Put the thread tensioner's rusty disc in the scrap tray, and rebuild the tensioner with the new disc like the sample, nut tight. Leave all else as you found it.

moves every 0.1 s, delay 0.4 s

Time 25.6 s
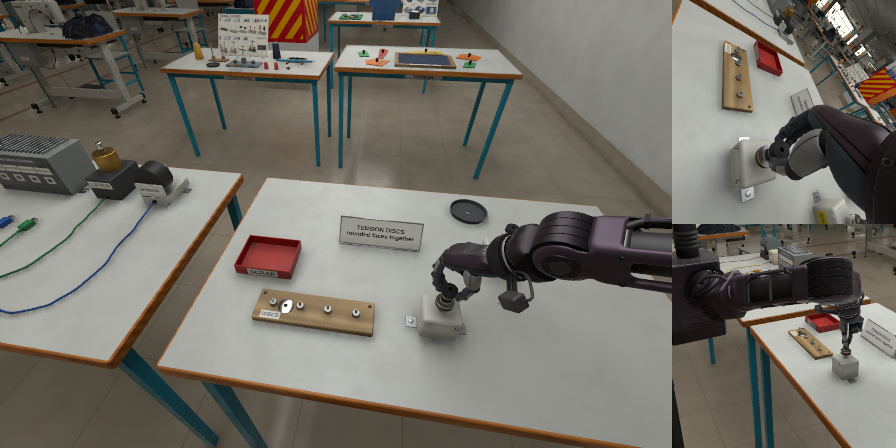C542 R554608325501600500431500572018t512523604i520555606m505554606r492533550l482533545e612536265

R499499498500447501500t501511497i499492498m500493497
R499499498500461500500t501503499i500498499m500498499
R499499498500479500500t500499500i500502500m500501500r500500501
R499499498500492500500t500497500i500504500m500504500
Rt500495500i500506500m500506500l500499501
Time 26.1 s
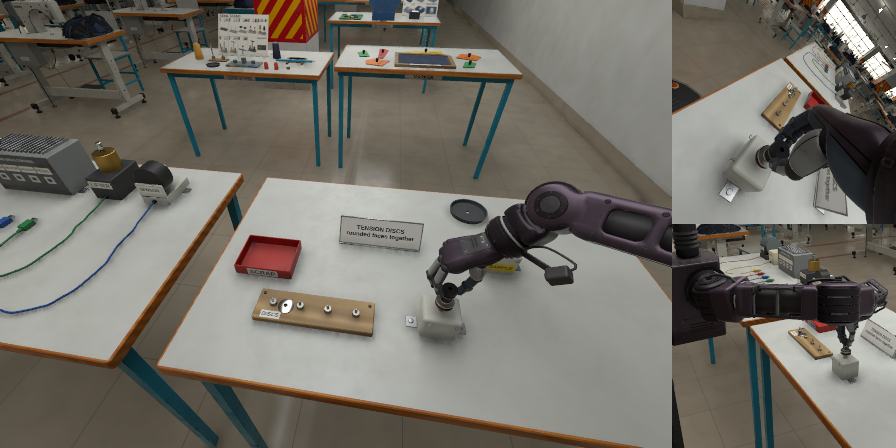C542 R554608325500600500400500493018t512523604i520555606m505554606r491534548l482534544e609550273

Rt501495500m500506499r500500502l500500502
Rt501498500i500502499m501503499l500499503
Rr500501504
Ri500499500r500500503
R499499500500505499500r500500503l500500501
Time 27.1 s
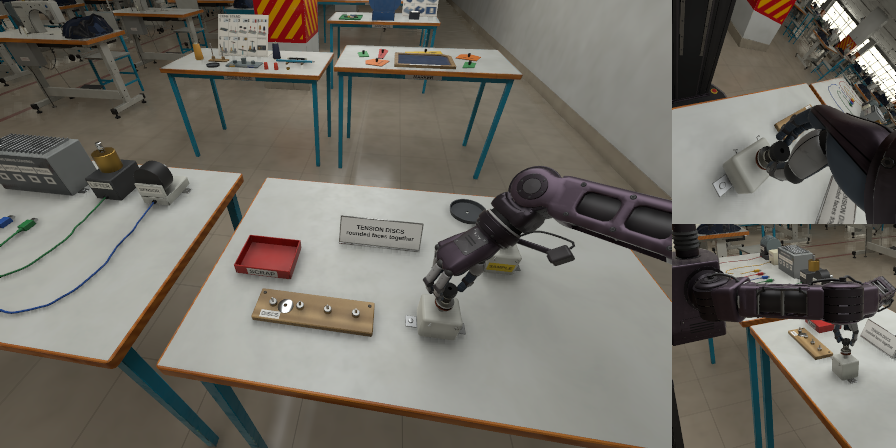C542 R554608325501600500401500487030t512518604i520560605m506561605r492534554l482533547e608551275

R498499500500543501500l500500502e505487487
R498500500500540501500e505501491
R498500499500543500500e505518496
R499500500500548500500
R500499502501551500500
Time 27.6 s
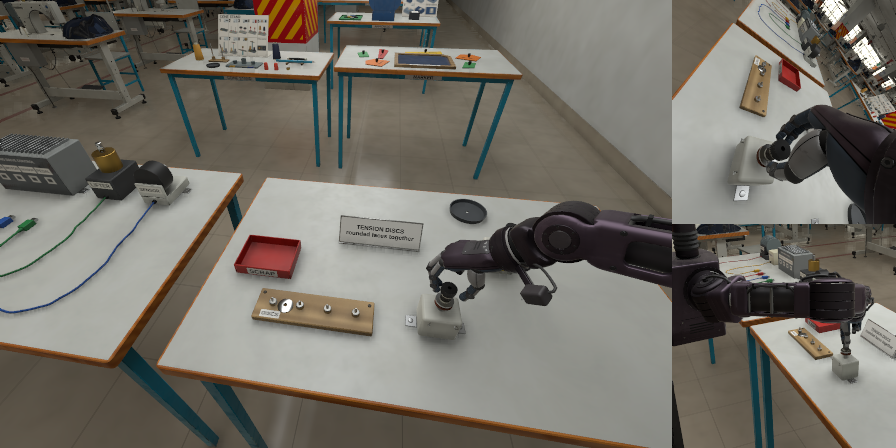C542 R554608325501600500420501560030t512518604i520560605m506561605r492534555l482533549e614545265

R499499502501556500500
R498499501501558500500e474488538
R497500500500560500500e456461548
R498499501500560499500e437437549
R501498501500561498500e429435541
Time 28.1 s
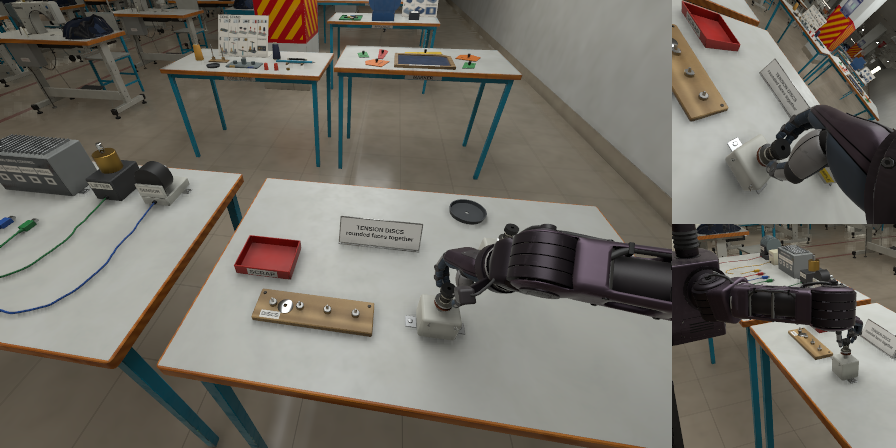C542 R554609325500600499487501599030t512518604i520560605m506561605r492534555l482533550e614549265

R502497500500561498500e430452531
R502498500499561498500e439470523
R501498500499554499500t500504500i500495500m500496500e452483516
R499498500500536499500
R498499500500509500500t500504500i500495500m500496500e483490501
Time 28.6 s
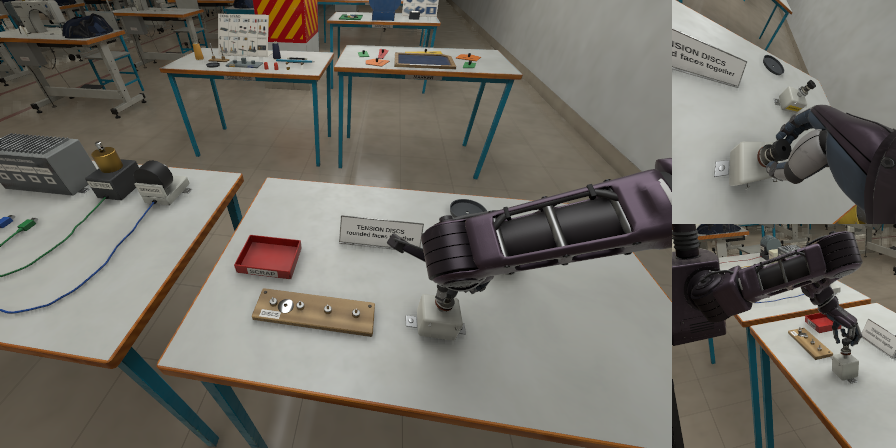C542 R554609325499600500579501561030t512518604i520560605m506561605r492534555l482533550e591530286

R499499499500476500500t500504500i500494500m500496500e494482492
R500499499500452500500t500499500i500496500m500496500
R500499498500442500500i500500499m500496500e533494481
R499500498500440500500t500505499i499496499m500499500e554511477
R498499499500439500500t501513497i499492498m500497498r500500498l500500498e570529470
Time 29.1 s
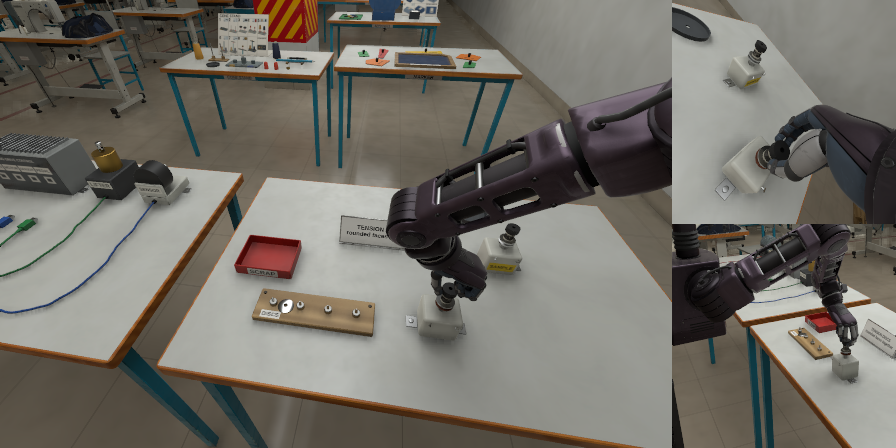C542 R554608325500600500599500517022t513521604i520555606m506557605r492534555l482533550e570519292

R498499499500440500500t501518495i498488497m499494497l501500498e575541462
R498499499500441501500m499492496r500500498e568548456
R498499499501441500500t502516495i498487496r500500498l501501498e554544456
R499500499501445500500m500492497r500500498
R499500498500449500500r500500498l500500498
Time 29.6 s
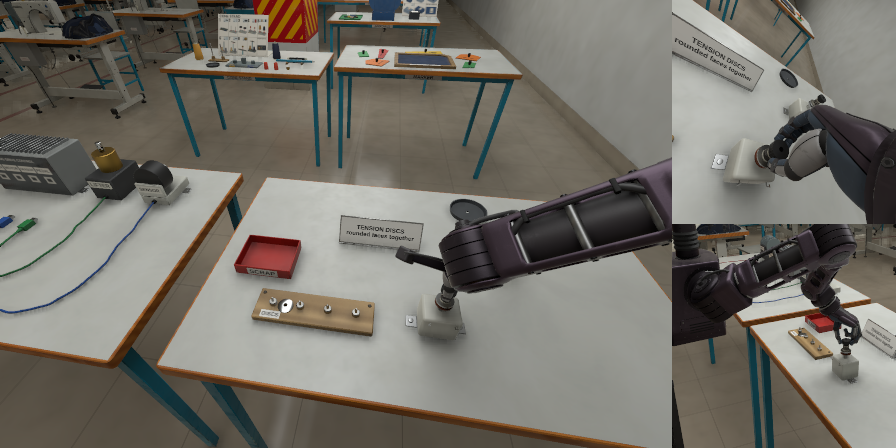C542 R554608325500600499536501593019t513523604i521555606m505555605r492534554l482533549e596526279

R499499498499456501500r500500498l500500498e504493489
R499499499500463501500e503501495
R499499499500467501500t503515496r500500498l500500498e506515497
R499499499500465500500e508529499
R499500499499459500500r500501498l500501498e505535505
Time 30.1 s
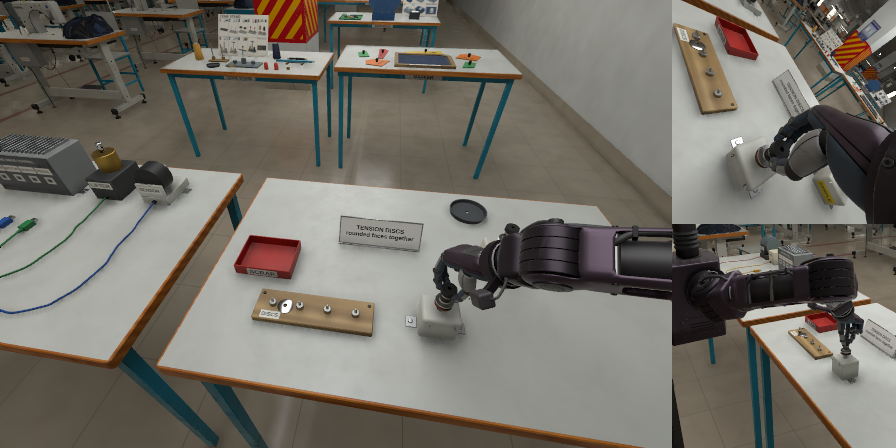C542 R554608325501600500447501585018t512524604i521555606m505555605r492534551l482533546e611535265

R499499498499453500500
R499499498499448501500
R499499498500444501500t502513496i498489496m500494497r500501499
R499499498500456501500t501506499i499495499m500497499r500500499
R499499498500475500500t500499500i500501500m500501500r500500501
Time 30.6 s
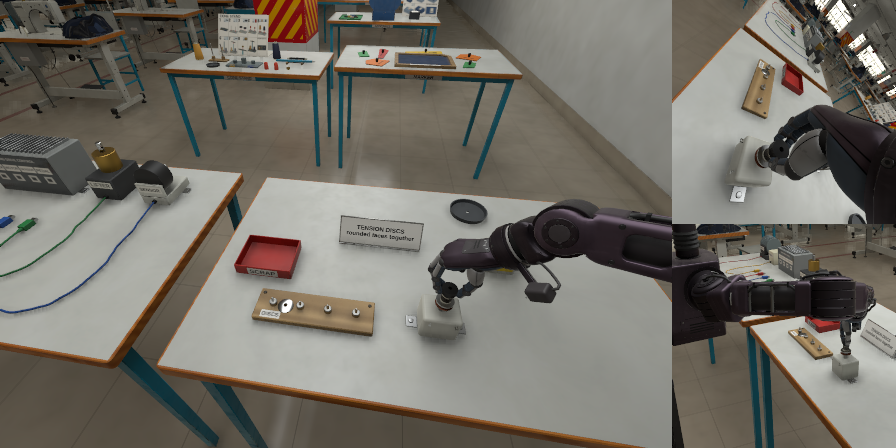C542 R555608325501600500406501535018t513524604i521555606m505554605r492535548l482534544e613547267

R499499498499508499500t500497500i500503500m500503500r500499501e502497497
R499500498499537499500t500495500i500505500m500504500
R499499498500552500500m500504500e519489470
R499499499501553500500t501498500
R498499500500549500500
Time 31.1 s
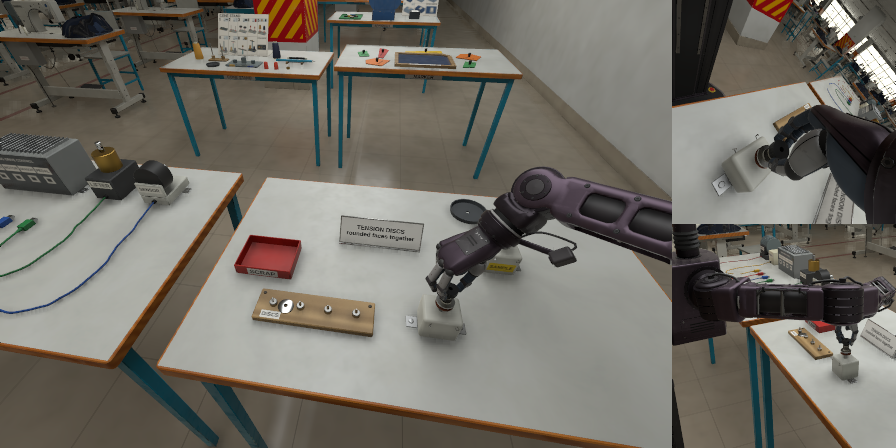C542 R555608325500600500402500482022t512522604i521557606m505556605r492535548l482535543e608551275

R498499499500545500500i500502500r500500501l500500501
R498499499500541501500i499501499r500500503l500499503e504494490
R498500499500541500500r500499503l500499502
R499500500500544500500r500498503l500499505
R499499501501546500500i500499500r500499503
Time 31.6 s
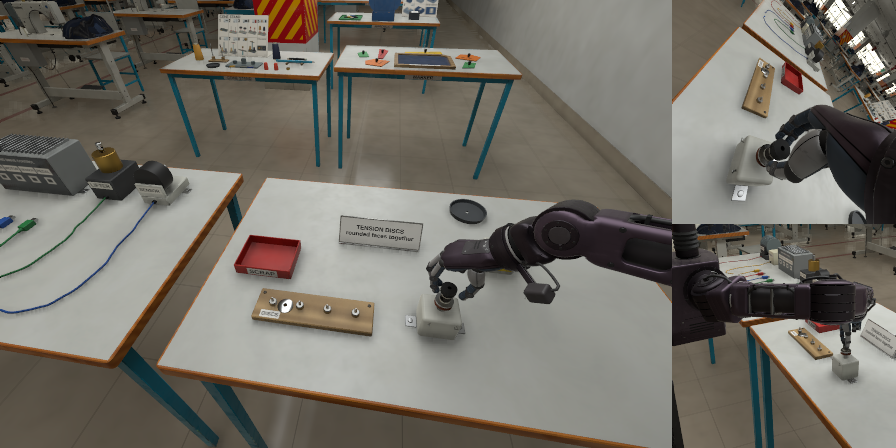C542 R555608325501600500422501563029t513518604i521561606m505560605r492534549l482535543e614544264

R499499501501551500500r500500502
R498499501501556500500r500501503e480498533
R498499501501560500500l501500501e467482543
R497500501500560500500e449460548
R499499501500560499500e435446544
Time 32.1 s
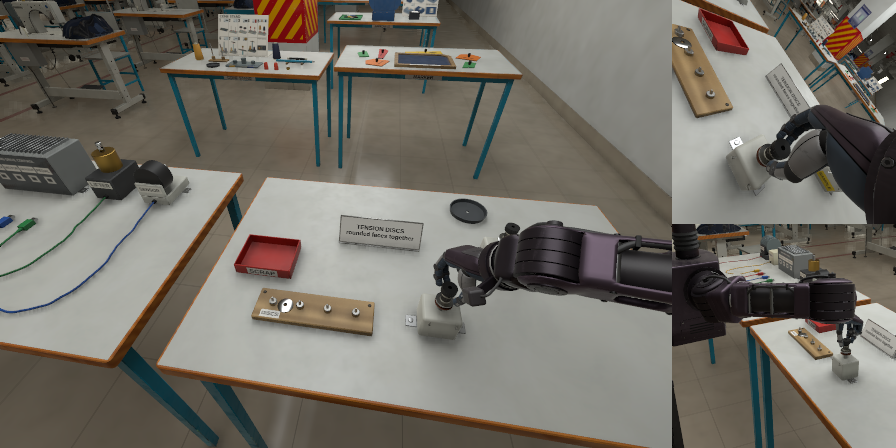C542 R554608325500600499488501599029t513518604i520561605m505560605r492533553l482533549e613545267

R501498500500561498500e429447536
R501498500500562499500e434461526
R500498499500560500500t500503500i500496500m501497500e444477519
R499498500499545500500t500504500i500495500m501496500e462488512
R499499500499524499500i500495500m500496500
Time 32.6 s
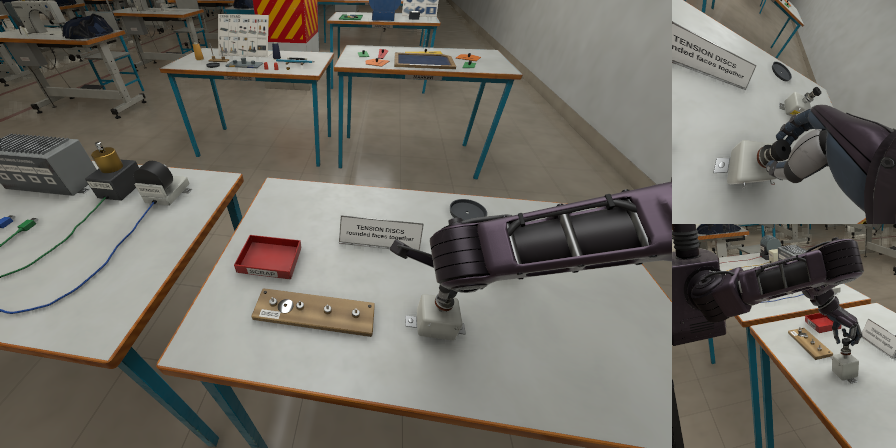C542 R554608325499600500572500569029t513518604i520560605m505560605r492534555l482533550e595533284

R499500500500491500500t499504500i500495500m500495500e488487497
R500500499500462500500t500499500i500495500m500495500
R500499498500445500500t500501500i499499500m500499500
R499499498500441500500t500509498i499497499m500498499r500500499l500500499e544502480
R498499498500440500500t501517496i499493498m500496498r500500497l500500498e563520475
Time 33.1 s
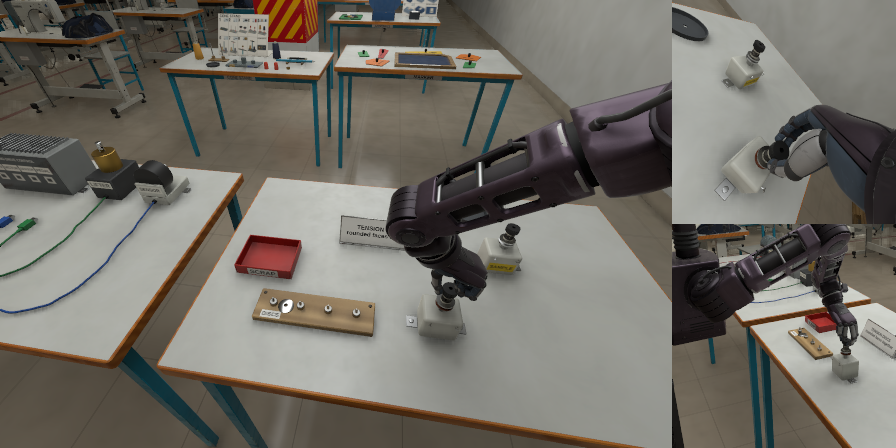C542 R555608325500600500600500510022t513521604i520555605m505556605r492534555l483533550e571520292

R498500499500440501500t501518495i499490497m500494497e573538467
R498500499500440501500m500493496l500500498e573546458
R498499499501441500500t501517495i498487496m499491497r500500498l500500498e559547456
R499499499501443500500t501516495r500500498e542536460
R499500499500446500500t502516495r500500498l500500498
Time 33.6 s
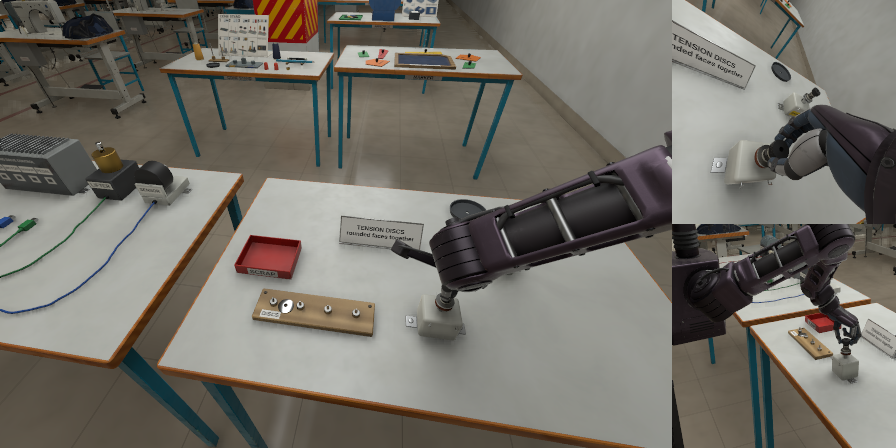C542 R554608325500600499545501589019t513524604i520556606m505555605r492534553l482533548e593524281

R499500499500452500500r499500498
R499499499500460501500e502494493
R499499499500465501500r500500498l500501498e504508497
R499499499500467500500e507523499
R499500499500462500500e506533503
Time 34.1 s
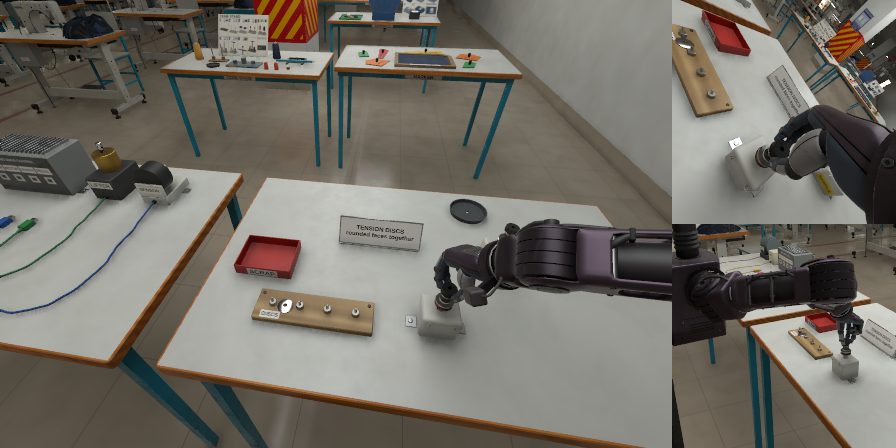C542 R554608325501600500454501589018t512524604i520555606m504555605r492534550l482533546e611536265

R499500499500456500500r500501499l500501499
R499499498500450500500
R499499498500445500500
R499499498500449500500t501510497i499493498m501495498
R498499498500464501500t500502500i500499500m500499500
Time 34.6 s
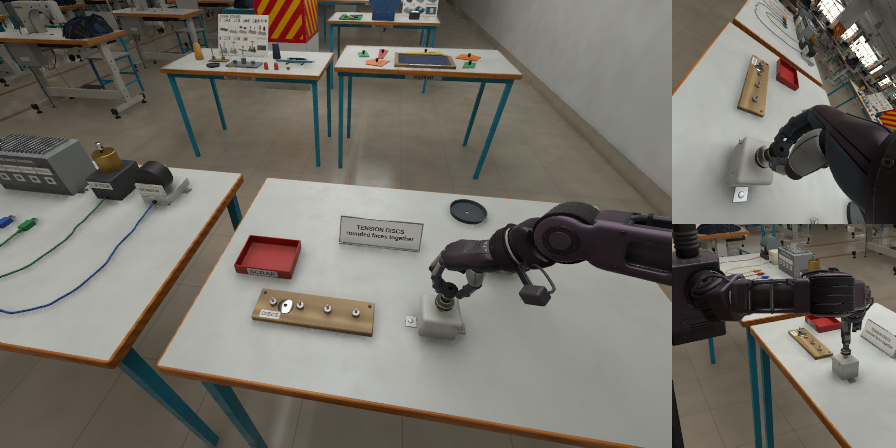C542 R555608325500600500410500543018t512524604i520555606m504554605r492534548l482534544e613545266

R499499498500482500500t500498500i500502500m500502500
R499499498500494499500t501497500i500504500m499504500
Rt501496500i500505500m500505500
hold
R499500500500500500500t500499500i500503500r500500502l500500501
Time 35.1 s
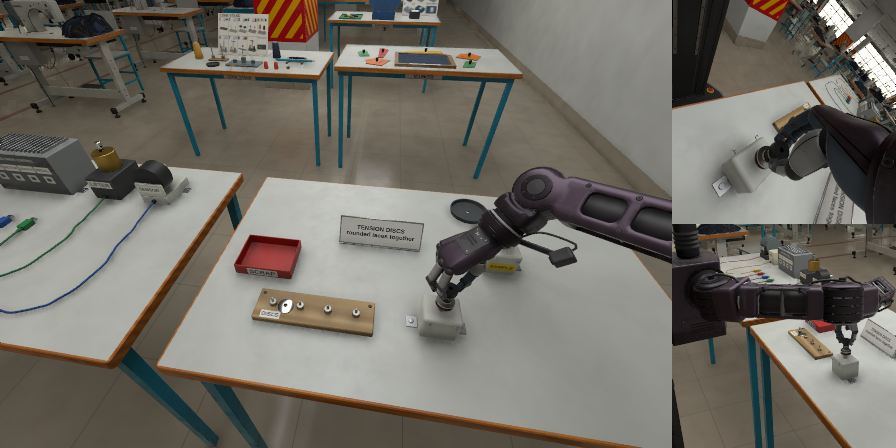C542 R554608325499600500403499475021t512522605i521556606m504556606r492534548l482535543e607551276

Rr500499504l501498503
Rm501500500r500499503l500499503
R499499499500502500500t500499500i499500500r500500505l501498503
R499499500500519499500l500498503
R500500500500541499500e518492474
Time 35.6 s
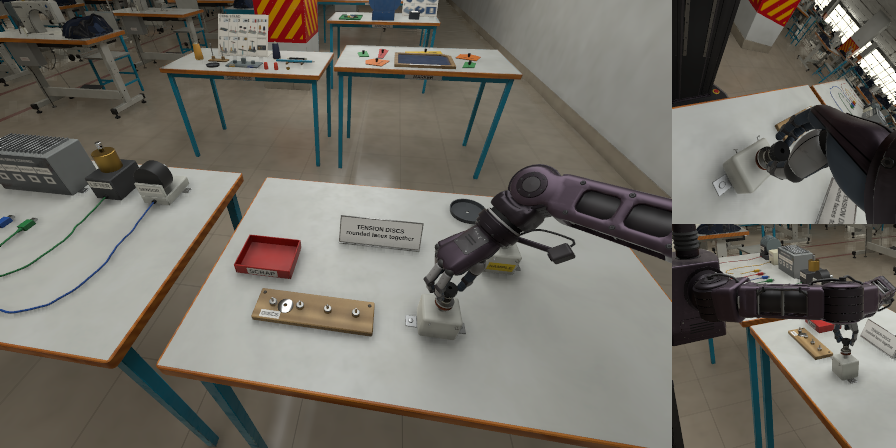C542 R554608325500600500404500474029t512519604i521561606m504560606r492534550l482535544e606551277

R500499499501552500500r500500502l500500501
R499499498501553500500l500500501
R498499499500549500500l500501501e509483480
R498499499500544501500
R498499499500541501500e505495489
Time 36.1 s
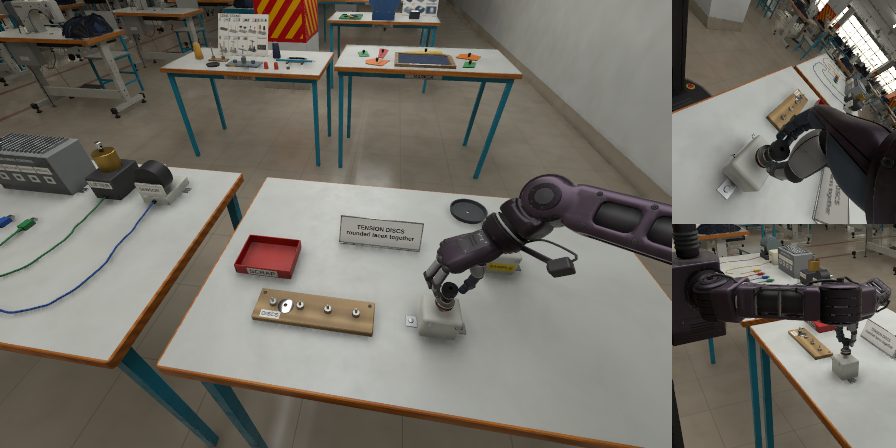C542 R555608325501600500400501509030t512518604i520561606m505560606r492534554l482532548e610550273

R498500499500541500500
R499500500500544500500
R499499501501546500500
R499499501501551500500
R498499501501556500500e478497534
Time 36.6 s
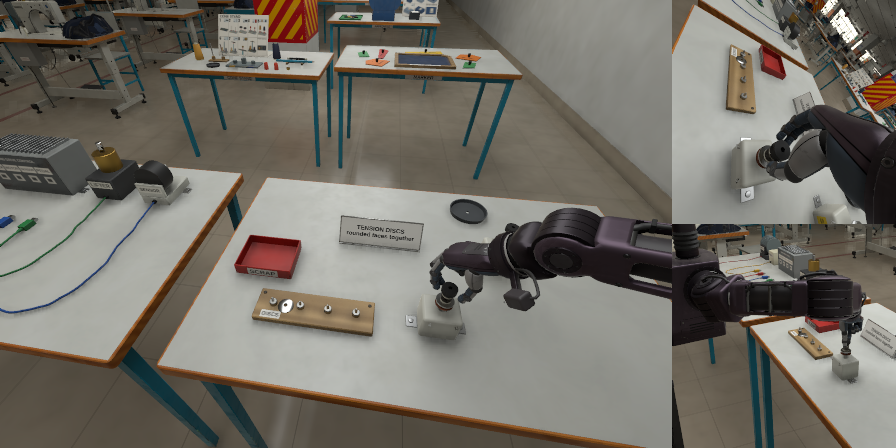C542 R554608325500600499442501582030t512518604i520561606m505560606r492534556l482533549e615544263

R498499501500560500500e467482543
R498500501500560500500e450459547
R499499501500560499500e435444544
R501498500500560498500e430448535
R501498500500561498500e435463526
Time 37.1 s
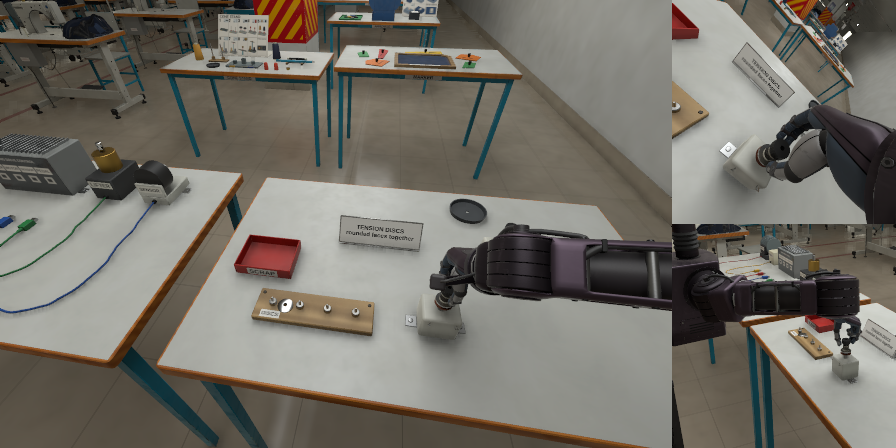C542 R554608325499600500528501596030t512518604i520561606m505560606r492534556l482533550e607543275

R501498499500561499500t500504500i500495500m500496500e443477520
R499498500500546500500t500505500i500493500m500494500e461487512
R498499500500525500500t500505500i500493500
R499500499500492500500t500502500i500493499m500494499e488486497
R500500499499463500500t501502499i500497499m500498499
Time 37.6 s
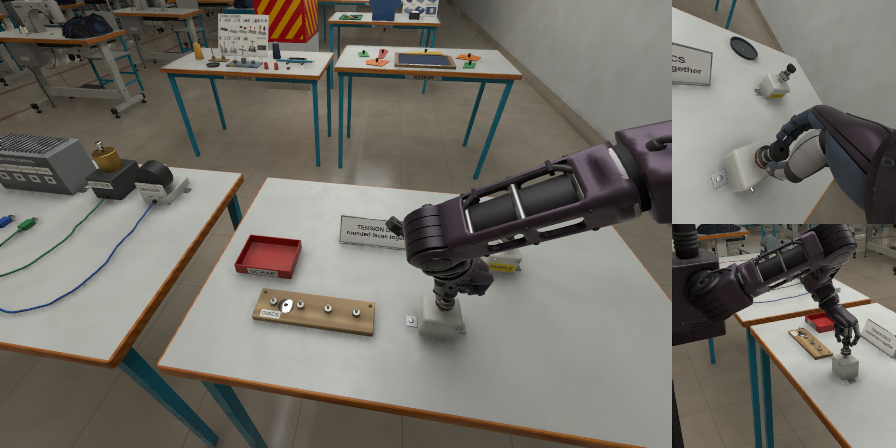C542 R555608325500600500597500525029t512518604i520560606m505560606r492534556l482533550e577523291

R499499499499445500500t501510497i499495498m500496498r500500498l500500499
R498499499500440500500t501518495i499492497m500494497l501500498e544502479
R498499498500439500500t501519495i499490497m500492497r500500497e563520474
R498499499500440501500t500517495l501501498e574536466
R499499499500440501500r500500498l500500498e574546458
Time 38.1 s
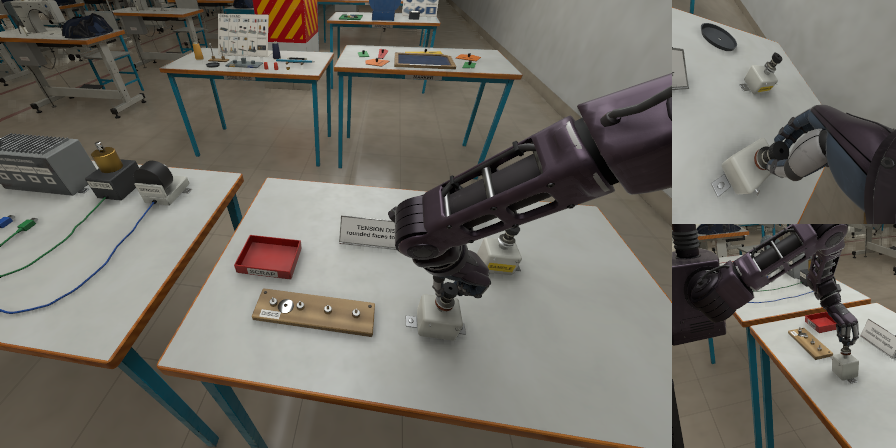C542 R555608325500600499589500545021t513521604i520555606m505555605r492534555l482533549e574517289

R499499499501441501500r500500498l500500498e561549455
R499499499501443500500r500500498l500500498e544536459
R499500498500446500500
R499500498500453500500r499500498l500501498
R499499499500459501500e502495493
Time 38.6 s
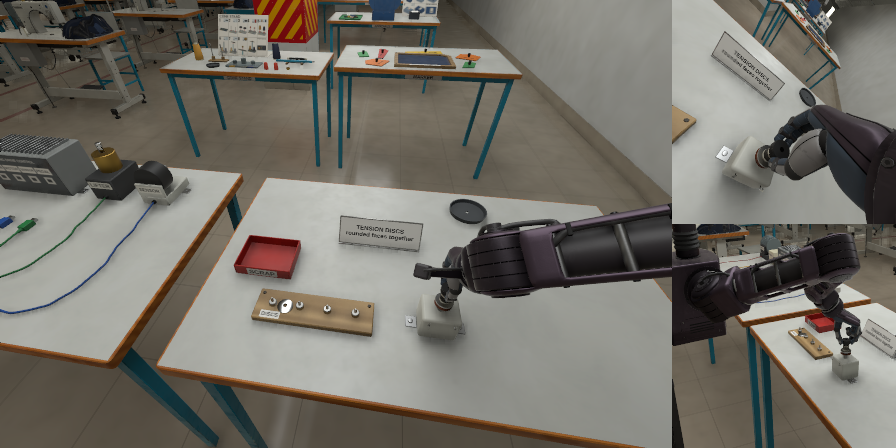C542 R554608325500600499516501599018t513523604i521555606m505555605r492534552l482533546e600528277

R499499500500465501500e504507497
R499499500500467500500t502515495m500490496r500501498l500501499e507523499
R499500499500462500500e507534502
R499500499500456500500
R499499498500451500500
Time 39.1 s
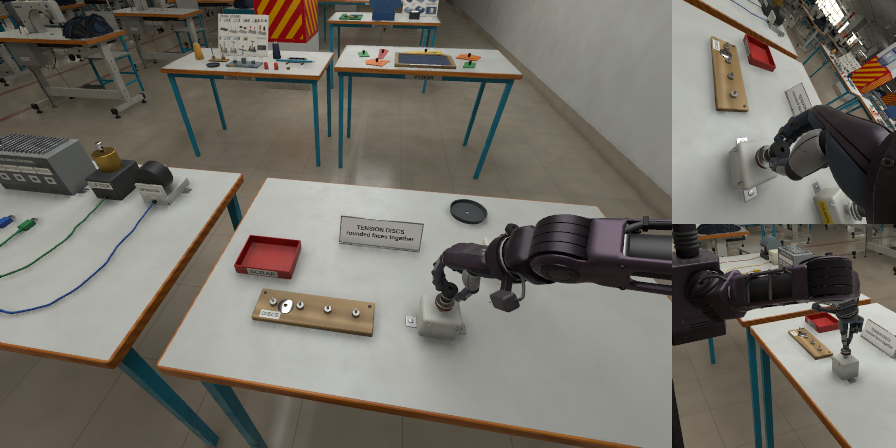C542 R554608325500600500433500575018t512523604i521555606m505555605r491534549l482534544e612536265

R499499498500445500500
R499499498500449501500t501510498i498494498m499495498r500501500
R499499499500464501500t500502500i500499500m500499500r500501500
R499499498501491500500t500499500i500502500m500502500r500499500
R499499498501524499500t500497500i501504500m501504500r500499500e511494484
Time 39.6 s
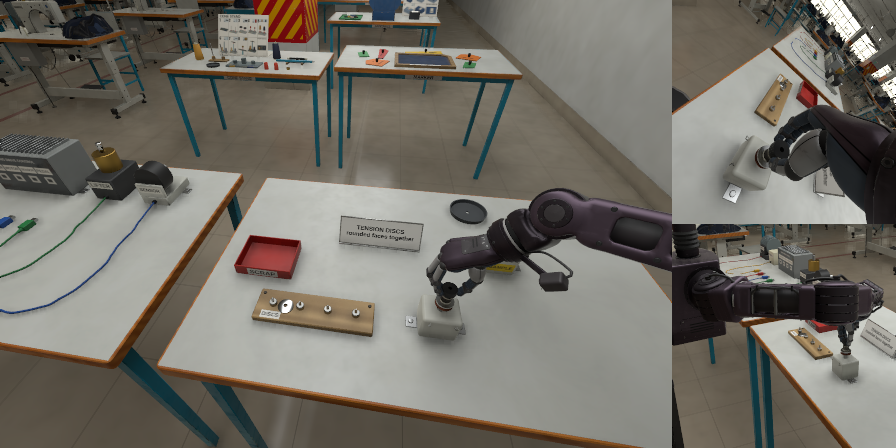C542 R554608325500600500400500507018t512523604i521554606m506555605r492534548l482535543e611549271

R500499498500546499500t500496500i500505500m500505500
R500499499500553499500
R499500500500551500500t500499500e512484476
R498500500500547500500i500502500r500500501l500500501
R498499499500543501500i500501500r500500503e505492488
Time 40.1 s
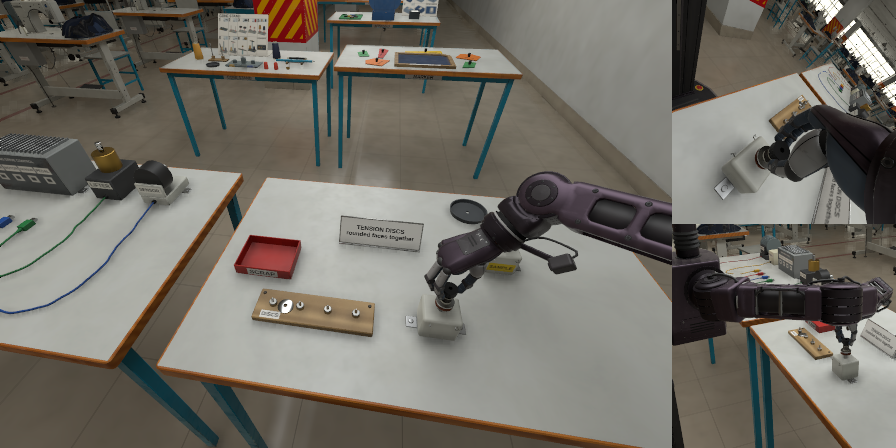C542 R554608325500600500400500509026t512520604i521558606m506559605r492534548l482535543e611549271

R498499498500540500500i499500500r500499503l500498504
R499499499500543500500r500500505l500499503
R499499500501545500500t500499500r500500504l501498503
R499499502501549500500l501499502
R499499502501554500500r500500502l501499502
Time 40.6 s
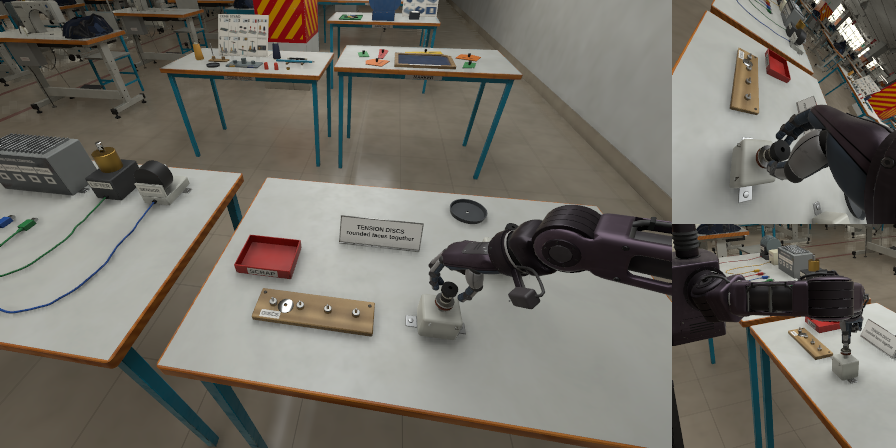C542 R554608325500600499431501573029t512519604i521561606m505560605r492534550l482535544e614544264

R498499501500558500500e472490539
R498500500500560500500r500500501l500500501e457471546
R498500500500560499500l500500501e440449547
R500499501500561498500e431444541
R501498501500562498500e431454531
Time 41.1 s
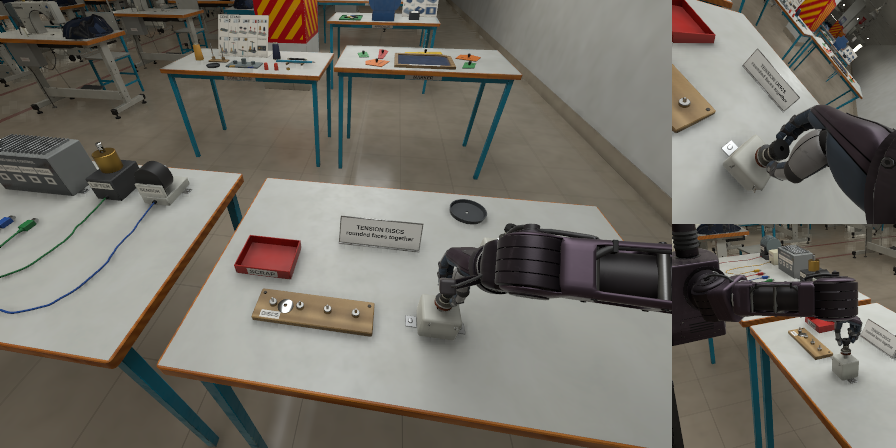C542 R554608325499600499518501598030t512518604i520561606m505561605r492534555l483532549e609545273

R501498499500562499500e435467522
R500498499500555499500t500504501i500493500m500494500e444476515
R499498500500536500500t500504501e462486509
R498499500500509500500t500505500i500493500m500494500e480488501
R500499499500476500500t500506500m500494500
